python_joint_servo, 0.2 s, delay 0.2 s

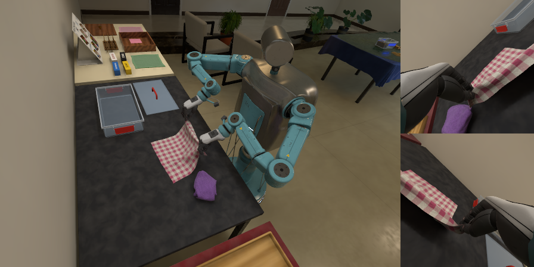R joints 92 40 -92 134 31 -93 94, 482 -121 117, 20 0 -98, 98 -1 20, 0, tips 15 41 124, 22 50 126, 3 44 124. L joints 75 40 -76 132 25 -95 81, 493 123 112, 20 0 -98, -98 0 -20, 0, tips 13 -40 125, 22 -50 126, 3 -46 125. Torso joints 240. Base. Camera 837 677 850, -36 -62 -69, -91 39 12
right.servo_j([1.601, 0.704, -1.613, 2.338, 0.542, -1.614, 1.634])
right.gripper.move(0.000)
right.move_thumb(0.015, 0.041, 0.124)
right.move_index(0.022, 0.050, 0.126)
right.move_middle(0.003, 0.044, 0.124)
left.servo_j([1.313, 0.697, -1.321, 2.302, 0.432, -1.665, 1.406])
left.gripper.move(0.000)
left.move_thumb(0.013, -0.040, 0.125)
left.move_index(0.022, -0.050, 0.126)
left.move_middle(0.003, -0.046, 0.125)
torso.move(0.240)
base.move(0.000, 0.000, 0.000)

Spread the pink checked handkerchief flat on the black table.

right.servo_j([1.485, 0.695, -1.728, 2.420, 0.354, -1.675, 1.738])
right.move_thumb(0.018, 0.068, 0.112)
right.move_index(0.019, 0.032, 0.117)
right.move_middle(0.005, 0.038, 0.120)
left.servo_j([1.193, 0.717, -1.415, 2.378, 0.261, -1.679, 1.479])
left.move_thumb(0.018, -0.068, 0.112)
left.move_index(0.019, -0.031, 0.116)
left.move_middle(0.005, -0.038, 0.120)
